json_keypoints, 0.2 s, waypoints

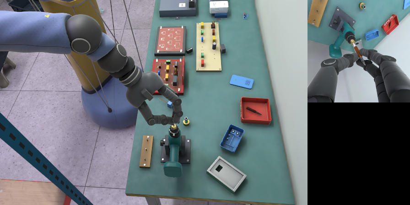R 853 -443 1025, 55 15 -82, 36 84 40, 0, tips 0 -11 176, 15 12 178, -15 3 175. Base. Camera 1122 -799 1712, -41 43 -80, 81 57 -10
{"arm": {"points": [786.9, -461.2, 1123.1, 849.4, -451.3, 1020.6, 856.6, -434.5, 1028.6], "thumb": [0.0, -11.2, 175.5], "index": [15.2, 11.6, 177.7], "middle": [-15.2, 3.1, 175.4]}, "base": [0.0, 0.0, 0.000]}

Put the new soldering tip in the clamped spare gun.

{"arm": {"points": [786.7, -461.6, 1104.8, 849.1, -450.9, 1002.4, 856.4, -434.1, 1010.6], "thumb": [0.0, -4.6, 172.3], "index": [15.2, 1.7, 173.6], "middle": [-15.2, 1.6, 174.8]}, "base": [0.7, -0.1, 0.000]}
